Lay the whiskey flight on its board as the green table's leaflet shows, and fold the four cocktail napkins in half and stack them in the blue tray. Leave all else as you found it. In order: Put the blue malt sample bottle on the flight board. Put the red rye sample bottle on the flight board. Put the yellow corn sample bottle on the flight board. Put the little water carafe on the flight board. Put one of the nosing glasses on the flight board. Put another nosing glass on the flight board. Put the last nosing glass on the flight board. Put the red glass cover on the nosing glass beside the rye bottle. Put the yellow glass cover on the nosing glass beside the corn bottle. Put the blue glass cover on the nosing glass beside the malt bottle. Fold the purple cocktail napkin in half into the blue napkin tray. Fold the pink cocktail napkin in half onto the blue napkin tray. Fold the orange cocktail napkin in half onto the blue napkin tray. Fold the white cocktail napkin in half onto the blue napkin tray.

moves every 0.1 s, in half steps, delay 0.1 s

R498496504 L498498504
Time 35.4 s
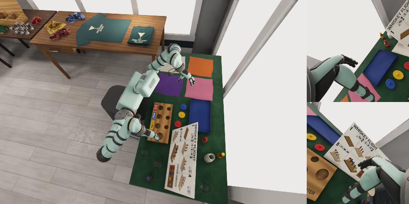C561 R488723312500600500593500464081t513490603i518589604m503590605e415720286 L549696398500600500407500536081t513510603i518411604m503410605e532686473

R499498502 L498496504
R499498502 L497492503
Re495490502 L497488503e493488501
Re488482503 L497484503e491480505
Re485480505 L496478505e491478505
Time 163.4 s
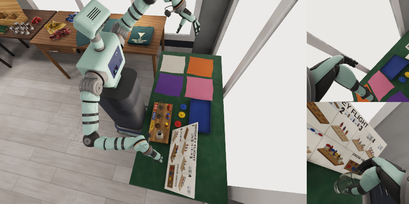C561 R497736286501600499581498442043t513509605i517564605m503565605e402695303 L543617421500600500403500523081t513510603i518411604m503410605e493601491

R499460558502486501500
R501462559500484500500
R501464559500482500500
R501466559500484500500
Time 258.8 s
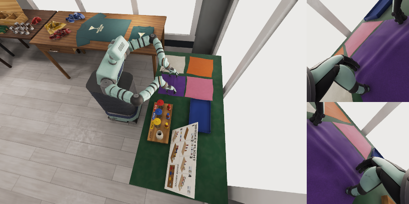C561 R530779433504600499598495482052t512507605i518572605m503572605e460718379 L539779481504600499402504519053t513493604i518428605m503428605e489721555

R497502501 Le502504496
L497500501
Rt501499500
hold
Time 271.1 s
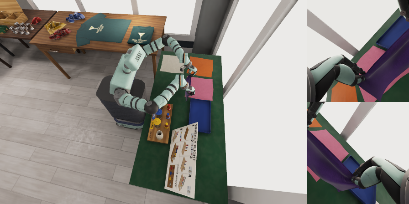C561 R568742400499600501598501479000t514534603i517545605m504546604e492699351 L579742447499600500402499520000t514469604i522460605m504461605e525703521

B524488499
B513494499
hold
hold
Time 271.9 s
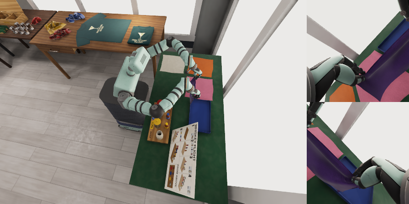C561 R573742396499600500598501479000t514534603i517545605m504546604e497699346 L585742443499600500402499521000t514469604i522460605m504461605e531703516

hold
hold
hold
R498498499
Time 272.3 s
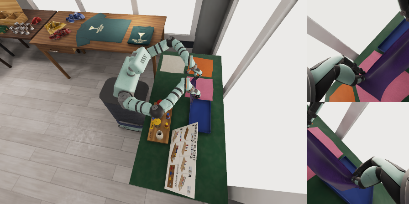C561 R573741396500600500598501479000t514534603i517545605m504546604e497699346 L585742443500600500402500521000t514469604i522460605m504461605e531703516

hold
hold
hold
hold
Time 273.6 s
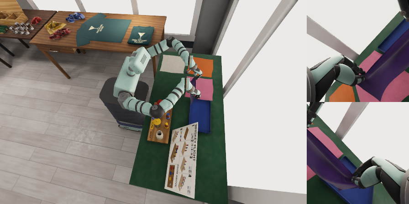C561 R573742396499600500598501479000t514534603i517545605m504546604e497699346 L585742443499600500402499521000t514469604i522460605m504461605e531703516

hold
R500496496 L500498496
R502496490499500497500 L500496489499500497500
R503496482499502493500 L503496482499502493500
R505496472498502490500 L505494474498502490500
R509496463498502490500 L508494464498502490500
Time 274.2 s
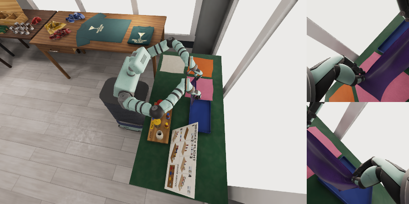C561 R574741394502600500598498479000t514534603i517545605m504546604e497700345 L586742440502600500402502521000t514469604i522460605m504461605e531703515

R514494456497502488500 L511494455497502488500
R516494452495502485500 L511496453495502485500
R514496452497504486500 L511494453495504485500
R514494452497504486500 L513494453495504485500
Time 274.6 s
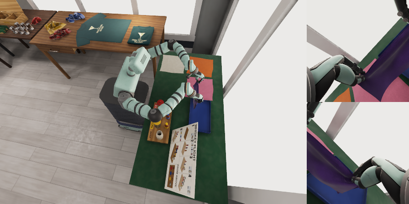C561 R578741383512599497596487477000t514534603i517545605m504546604e493703339 L589741430512599497403512523000t514469604i522460605m504461605e533705506

R516494452495502485500 L511494453496504483500
R516494452495502485500 L513494453496502483500
R516494452495504485500 L513496453495502485500
R517496455495504485500 L515498454497504486500
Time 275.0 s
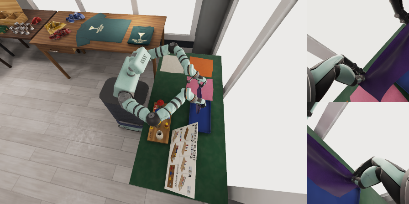C561 R583740372523597494594476475000t514534603i517545605m504546604e490705334 L593740419523597494406524524000t514469604i522460605m504461605e535707497

R521496457495502485500 L521498457495504485500
R524500458495502487500 L523498460495502485500
R527500462495502487500 L524500463495502485500
R531500463497502486500 L528502464495502485500
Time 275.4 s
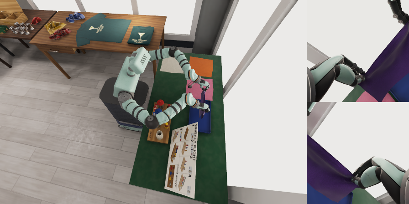C561 R589741362533594490590466475000t514534603i517545605m504546604e489709331 L599741409533594491410534526000t514469604i522460605m504461605e535710488

R532500466495502485500 L532502466495502485500
R532502466495502485500e514514508 L533502468495502485500
R534502466495502485500 L533502468495502487500
R533502468495502485500 L532500470495502487500
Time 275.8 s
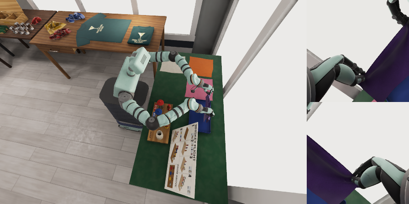C561 R597741353542590487586456474000t514534603i517545605m504546604e491712332 L607742400542590488414544526000t514469604i522460605m504461605e534714479

R531502468497502488500 L532502470495502485500
R527500472496502490500 L526502474497502488500
R519500480496500490500 L519500482496500490500
R512496488 L513498490497500492500
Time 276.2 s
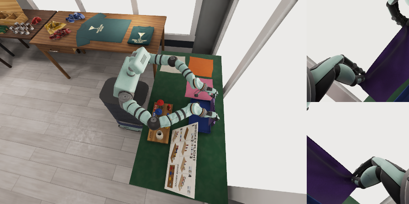C561 R604743346550585484582448475000t514534603i517545605m504546604e493715333 L614743393550586485418552526000t514469604i522460605m504461605e532718469

R505496493500500496500 L506496496
L501496503499500497500
R499496502
hold
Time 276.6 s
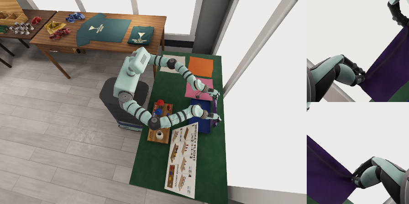C561 R606743345552584484580446475000t514534603i517545605m504546604e493716333 L616743392552584484420554525000t514469604i522460605m504461605e531719467

hold
hold
hold
R497496503 L493496506
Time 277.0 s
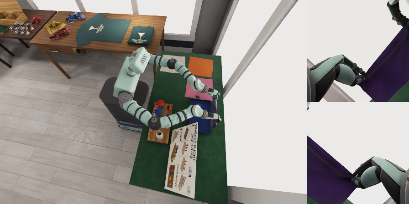C561 R606743345552584484580446475000t514534603i517545605m504546604e493716333 L616743392552584484420555525000t514469604i522460605m504461605e531719467

R496494505
L495496507
hold
hold
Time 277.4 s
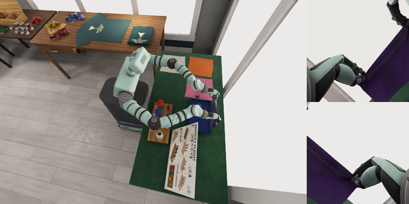C561 R606742345552584484580446475000t514534603i517545605m504546604e493716333 L615742392552584484420555525000t514469604i522460605m504461605e531719468

R499500502 L498500504
R502504501 L500504504
R504510500498502499500 L503510503
R506514500 L506516502
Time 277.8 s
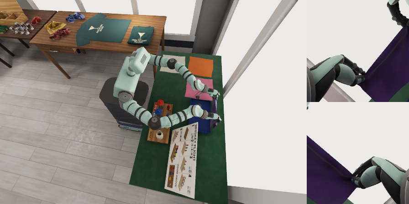C561 R607743345552584484580446475000t514534603i517545605m504546604e493717333 L616744392552584484420555525000t514469604i522460605m504461605e531719467

R506518500 L506518502
R507518499 L506518502
R503520499 L501520503
R497520501 L496520505
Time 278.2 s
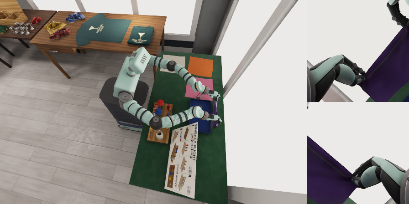C561 R609749344552584483580445475000t514534603i517545605m504546604e495720335 L618749392552584484420555525000t514469604i522460605m504461605e530723464

R492516503 L489518506499502502500
R485514505499500502500 L483514510e507502514
R480510507 L478510510501500503500e508498516
R475506507501500503500e494498493 L475506509e507500514
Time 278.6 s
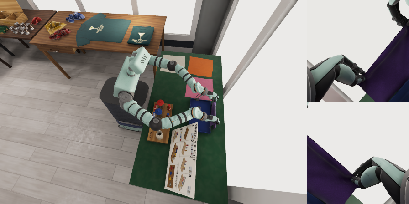C561 R606753345552584483580446475000t514534603i517545605m504546604e494722333 L616753392551584484420554526000t514469604i522460605m504461605e532723467

R475506507 L475506509501500503500
R475502507500500504500 L472504510500500504500
R474508506 L474508511500500504500
R475506507502500505500 L475506509501500503500
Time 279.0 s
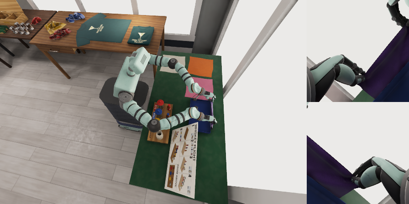C561 R601755346549585484581448474000t514534603i517545605m504546604e491721330 L611755393549586484418551526000t514469604i522460605m504461605e533723472

R476508505502500505500 L475506507502500505500
R476508505500500504500 L476508510502500505500
R475508507500500504500 L476508510502500505500
R475508507502500505500 L477508508
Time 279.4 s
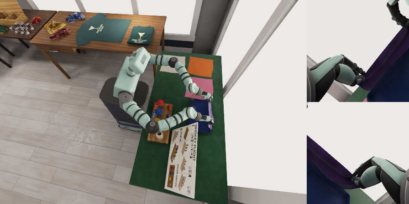C561 R596758347546587485583451474000t514534603i517545605m504546604e488721328 L606758394546588485417548527000t514469604i522460605m504461605e535723476

R478508506 L477508508500500504500
R481506505501500503500 L477508508502500505500
R485502505500500504500 L482504506
R488500503 L490500504
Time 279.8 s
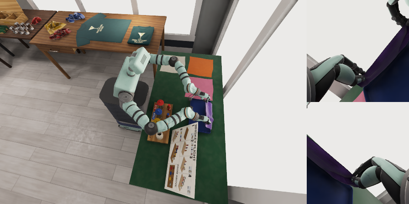C561 R592760348544589486585454473000t514534603i517545605m504546604e487721326 L601760395544589486415546527000t514469604i522460605m504461605e535723478

L494498504
hold
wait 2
R495498502502500501500 L494498504499500502500
R492502503 L491502505501500503500
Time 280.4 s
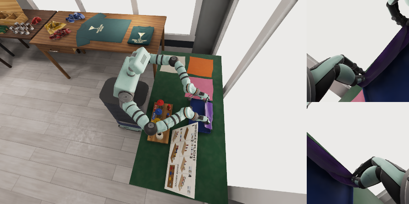C561 R591760348543589486585454473000t514534603i517545605m504546604e486721325 L601760395543589486415545527000t514469604i522460605m504461605e535723478

R485506505501500503500 L486506507501500503500
R481508505502500505500 L480510507502500505500
R478510506501500507500 L477510508501500507500
R478512506501500507500 L477510508501500507500e501500503
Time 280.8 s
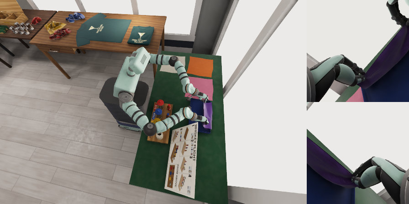C561 R588763348541590487586457473000t514534603i517545605m504546604e485721324 L598763396540591487414542528000t514469604i522460605m504461605e536724480

R478512506501500507500 L478512506501500507500
R476512505504500506500e498494499 L478512506502500505500
R477512508503500508500e496494498 L477512508503500508500
R478510506503500508500 L477512508503500508500
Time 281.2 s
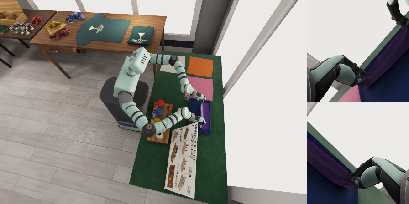C561 R583766349536593489588462472000t514534603i517545605m504546604e483720323 L593766397536593488412538528000t514469604i522460605m504461605e536724481

R478512506503500508500 L479514509503500508500
R479512504502500510500 L480512507502500510500
R480512507502500510500 L480512507502500510500
R481510505501500507500 L480510507503500508500
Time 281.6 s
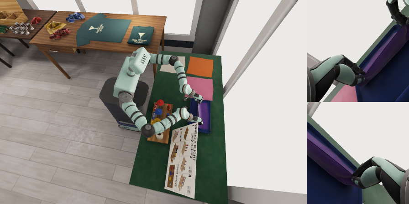C561 R579770350530595491591469471000t514534603i517545605m504546604e481720322 L588770398529595490409531529000t514469604i522460605m504461605e536725482

R485506505502500505500 L484508506502500505500
R490502502500500504500 L490504504
R495500502 L495500502499500502500
hold
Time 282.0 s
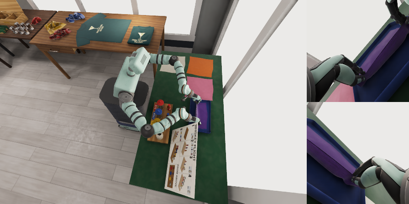C561 R576772351526596492592473471000t514534603i517545605m504546604e481720322 L586772398526596492408528529000t514469604i522460605m504461605e536725482

hold
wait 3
L499494502
hold
hold
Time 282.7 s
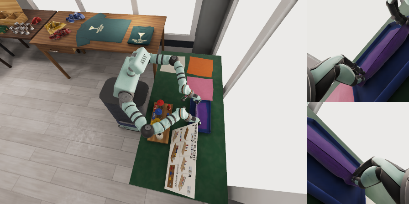C561 R576772351526596492592473471000t514534603i517545605m504546604e481720322 L586772398526596491408527529000t514469604i522460605m504461605e536725482

hold
R497498503 L497498503
R494500504 L494500504502500501500
R492502503501500503500 L491504505501500503500
R490502502 L491504505501500503500
R490502502501498503500 L491504505501500503500
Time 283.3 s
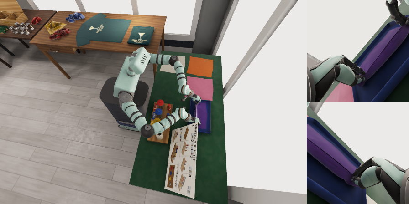C561 R575773351525597492592474471000t514534603i517545605m504546604e480720321 L585773398525597492408526529000t514469604i522460605m504461605e536725482

R490504502501498503500 L490504504501500503500
R490506504501500503500 L490506504501500503500
R491504505500500504500 L491506505501500503500
R492504503500500504500 L493506506500500504500
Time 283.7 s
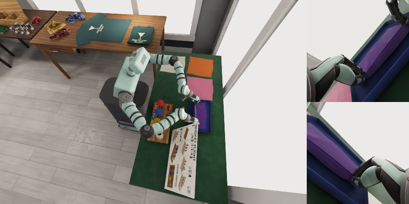C561 R573775351523597493593476471000t514534603i517545605m504546604e480720321 L583775399523597493407524529000t514469604i522460605m504461605e536726482

R495506502500500504500 L494506504502500505500
R495504502501500503500 L495506502
R495502502501500503500 L497504503
L496502505499500502500
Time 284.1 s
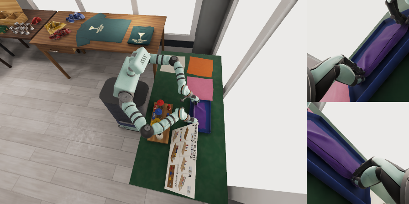C561 R572776352520598494593479471000t514534603i517545605m504546604e480721321 L582776399520598494407521530000t514469605i522460605m504461605e536726482

R499498502
hold
hold
L499500502
R500494500t500506498i500496498m500500499 L501498503t500489496i495505498m499500499
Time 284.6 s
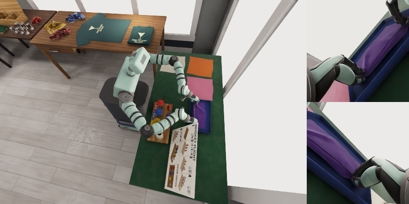C561 R572777352520598494594479471000t514534603i517545605m504546604e480721321 L582776399520598494407521529000t514469605i522460605m504461605e536726482

R500492500t499496500i500505500m500506500 L501496503t499500499i496493501m499489501
R499492502t499489502i500510501m500510501 Lt499508500i497486501m499485501
R499492502t499488502i500511501m500509501 L499494502t500510500i498484500m500487499
R501492503 L499492502i499489499m500490500
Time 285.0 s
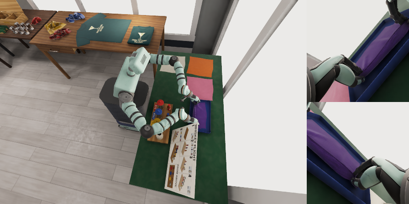C561 R573776351520598494594480471016t513526604i518554605m504554605e480720321 L582776399519598494407520529013t513474604i518450606m503448605e536726482

Ri500503500 Lt500504500i499493499m500495500
Lt500501500i500498500
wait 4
R497494503 L497494503
R497492503 L497490503
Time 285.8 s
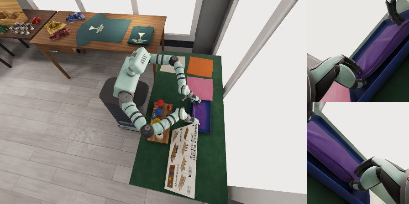C561 R573776351520598494594480471022t513522605i518556605m504556605e480720321 L582776399520598494407520530022t513478604i518443606m503444605e536726482

R497488501 L499488502
R497486501 L499486502
R497484503 L497486503e499488493
R497484503 L497486503e498490495
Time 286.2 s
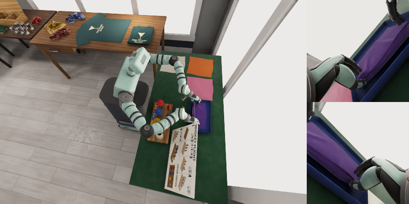C561 R573774351520598494593479471022t513522605i518556605m504556605e480719321 L582774399520598494407521530022t513478604i518443606m503444605e536724482

R497484503 L497484503
R498486504 L497486503
R498486504 L497486503
R497484501 L497484501
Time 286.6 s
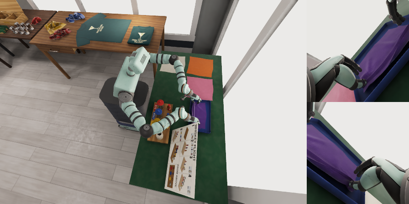C561 R572771352520598494594479471022t513522605i518556605m504556605e479718321 L582771399520598494407521530022t513478604i518443606m503444605e536722482

R497486501 L497486501
R497490501 L497490503
L497494503
hold
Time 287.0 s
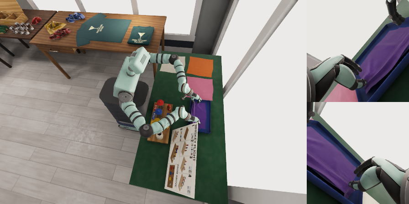C561 R572769351520598494594479471022t513522605i518556605m504556605e479717321 L582769399520598494407521530022t513478604i518443606m503444605e536722482

R498496504
hold
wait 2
R497498501501502503500 L501488509
R497498501503504508500 L504478517i500499500m500499500
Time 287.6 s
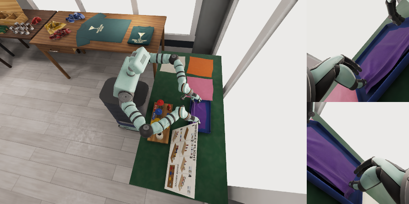C561 R572769352519598494594480471022t513522605i518556605m504556605e479717321 L582769399520598494407520530022t513478604i518443606m503444605e536721483

R497498501506506516500 L511472531500498500500
R497500501508508523500 L515472546501498503500t500502500i500498500m500497500
R499500502509508525500 L517480562502498505500i500498500
R499500502509508525500 L519490569500496504500t500503500i500498500
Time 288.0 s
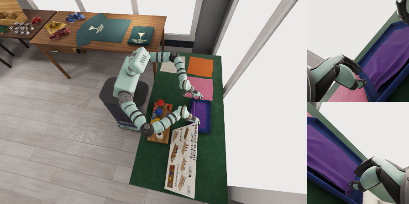C561 R572770351506600499594494465022t513522605i518556605m504557605e483716324 L585764407518598494406519529025t513479604i518442606m503442605e537719491

R499500502508508523500 L520496571500496504500t500503500i500497500m500497500
R497502501507508518500 L520496571502498505500m500498500
R497502501504504510500 L520494571502498505500t500504500i500496500m500497500e498496551
R497504501e510500508 L518494571502496505500t500502500i500498500e495494548
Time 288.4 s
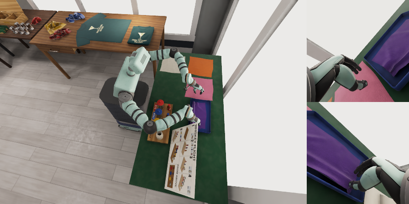C561 R571771352490599505591511460022t513522605i518556605m504557605e486716327 L589764422515599496405515527031t513482604i518439606m503439606e537718504

R497504501 L518494571502496505500t500504500i500496500m500496500e494498545
R497502501 L520494571502496505500t500502500i500498500m500498500
R497506501 L520496571502496505500t500505500i500496500m500496500
R497506501 L521496569502498505500t500502500i500498500m500498500
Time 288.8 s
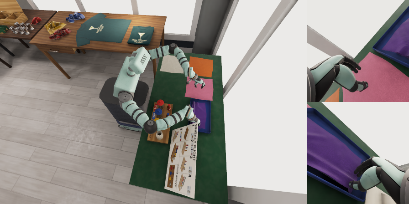C561 R571773351489599505591512460022t513522605i518556605m504557605e486715327 L594763438511599497404511524038t512485604i518435606m503435606e535717515

R497506501 L521496569502498505500t500505500i500496500m500496500
R497504501 L518494571500496504500t500502500i500498500m500498500
R497504501 L518494571500496504500t500505500i500496500m500496500
R497506503 L519498569502498505500t500502500i500498500m500498500
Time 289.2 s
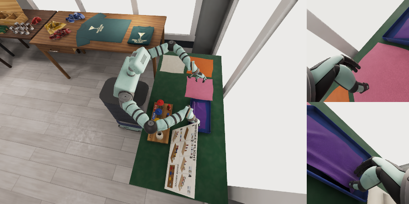C561 R571775351489599505591512460022t513522605i518556605m504557605e487716327 L598763452508600498403508523045t512489604i518432606m503432606e532717522

R497506501 L518504564502498505500t500504500i500496500m500496500
R497504501 L518512555501498503500
R497502501 L513512540i500498500
R497500501 L507510525
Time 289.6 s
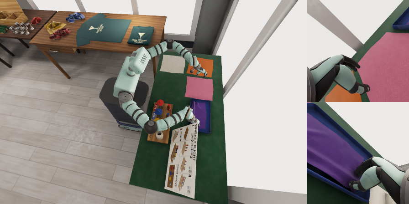C561 R571777352489599505591512461022t513522605i518556605m504557605e487717327 L603765467504600499402505521053t512493604i518428606m503428606e529719530

L502504512
R498498499
L498498499
hold
